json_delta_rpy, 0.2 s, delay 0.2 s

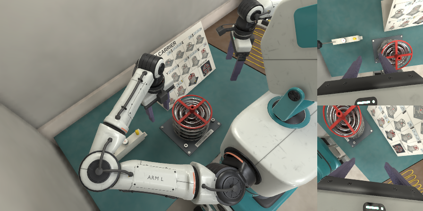R 365 -164 263, 0 0 -100, 78 -62 0, 116. L 383 214 248, 0 -1 -100, 11 -99 1, 66. Base. Camera 31 403 895, 49 -27 -83, -58 -81 -8

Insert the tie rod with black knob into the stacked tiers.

{"left": {"position": {"x": 9.8, "y": 44.4, "z": 6.2}, "rotation": {"roll": 0.0, "pitch": 0.0, "yaw": 7.2}}}
